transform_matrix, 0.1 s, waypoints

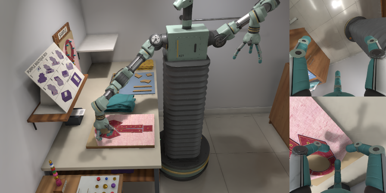R 502 -590 62, 5 -4 -100, 23 -97 5, 46, tips 0 -31 132, 27 15 132, -27 15 133. L 309 330 481, 0 0 -100, 0 -100 0, 142, tips 0 82 147, 71 -41 147, -71 -41 147. Base. Camera 1600 -279 1073, -84 -2 -55, 1 100 -5
right matrix: 0.972 0.230 0.048 0.502 0.232 -0.972 -0.044 -0.590 0.036 0.054 -0.998 0.062; gripper: 0.046; thumb: 0.000 -0.031 0.132; index: 0.027 0.015 0.132; middle: -0.027 0.015 0.133
left matrix: 1.000 0.000 -0.003 0.309 0.000 -1.000 -0.001 0.330 -0.003 0.001 -1.000 0.481; gripper: 0.142; thumb: 0.000 0.082 0.147; index: 0.071 -0.041 0.147; middle: -0.071 -0.041 0.147
base: 0.000 0.000 0.000

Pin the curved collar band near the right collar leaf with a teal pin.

right matrix: 0.971 0.233 0.053 0.497 0.236 -0.971 -0.045 -0.591 0.041 0.056 -0.998 0.063; gripper: 0.043; thumb: 0.000 -0.027 0.132; index: 0.025 0.014 0.132; middle: -0.025 0.014 0.133
left matrix: 1.000 0.000 -0.001 0.308 0.000 -1.000 -0.001 0.330 -0.001 0.001 -1.000 0.481
